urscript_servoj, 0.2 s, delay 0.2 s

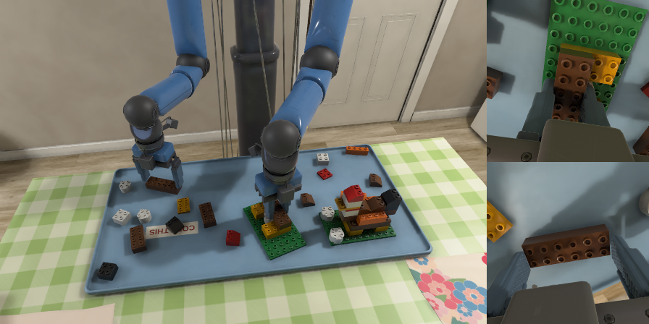R joints 20 -7 110 0 -104 3, 352 -321 39, 0 0 -100, -38 -92 0, 94. L joints -29 25 70 0 -96 46, 506 -28 49, 1 0 -100, 30 -95 0, 30. Torso joints 829. Base. Camera 975 -134 674, -72 5 -69, 10 99 -4
servoj([0.3456, -0.1186, 1.9268, -0.0050, -1.8226, 0.0452]) # right
rq_move(0) # right
servoj([-0.5015, 0.4394, 1.2288, 0.0063, -1.6762, 0.8046]) # left
rq_move(172) # left
set_torso([0.829])
set_base([0.000, 0.000, 0.0000])

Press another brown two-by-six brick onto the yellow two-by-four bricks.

servoj([0.3467, -0.1209, 1.9366, -0.0046, -1.8288, 0.0443]) # right
servoj([-0.5044, 0.4263, 1.2601, 0.0084, -1.6982, 0.8078]) # left
rq_move(255) # left
set_torso([0.828])
set_base([0.000, 0.000, -0.0003])
